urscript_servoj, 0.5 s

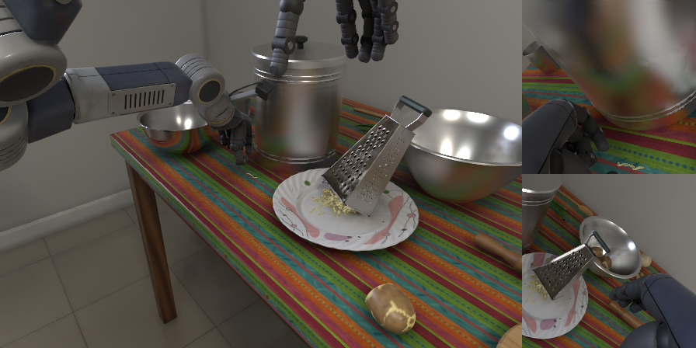R joints -39 74 52 94 -48 -98 -33, 565 -178 326, 0 0 -100, 100 0 0, 96, tips 15 -12 123, 21 106 124, 4 106 125, -13 107 122, -28 104 102. L joints -39 54 61 50 -65 -52 50, 674 118 46, 12 -13 -98, -74 -67 0, 12, tips 17 -28 107, 17 -66 108, 6 -44 74, -10 -40 66, -22 -39 59. Torso joints 580. Camera 272 -449 408, 53 68 -50, 79 -62 -1
servoj([-0.6835, 1.2958, 0.9070, 1.6384, -0.8440, -1.7112, -0.5832]) # right
rq_move(0) # right
set_thumb([0.015, -0.012, 0.123]) # right
set_index([0.021, 0.106, 0.124]) # right
set_middle([0.004, 0.106, 0.125]) # right
set_ring([-0.013, 0.107, 0.122]) # right
set_little([-0.028, 0.104, 0.102]) # right
servoj([-0.6795, 0.9423, 1.0631, 0.8784, -1.1298, -0.9081, 0.8647]) # left
rq_move(224) # left
set_thumb([0.017, -0.028, 0.107]) # left
set_index([0.017, -0.066, 0.108]) # left
set_middle([0.006, -0.044, 0.074]) # left
set_ring([-0.010, -0.040, 0.066]) # left
set_little([-0.022, -0.039, 0.059]) # left
set_torso([0.580])

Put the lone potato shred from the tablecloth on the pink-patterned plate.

servoj([-0.6857, 1.2939, 0.9073, 1.6410, -0.8435, -1.7111, -0.5828]) # right
servoj([-0.5897, 0.9237, 1.0151, 0.6901, -1.1897, -0.8152, 1.0073]) # left
rq_move(223) # left
set_little([-0.021, -0.039, 0.059]) # left
